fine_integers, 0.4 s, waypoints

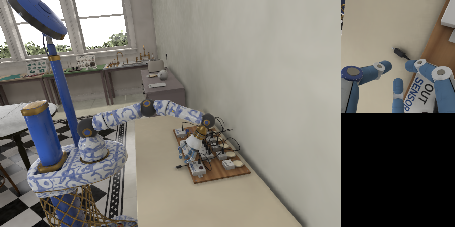R 550 -108 70, -51 10 -85, 83 -19 -52, 26, tips 0 -21 146, 18 10 147, -19 11 147. Base. Camera 382 -1106 750, 11 92 -38, 98 -15 -9
55009,-10838,6978,-20904,-16788,4815,2625,0,-2077,14610,1843,1047,14652,-1865,1052,14653,0,0,0

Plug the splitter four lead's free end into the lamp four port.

51418,-9386,2366,-19480,-15567,6234,2626,0,-2045,14634,1734,998,14654,-1768,1010,14651,-13,4,1
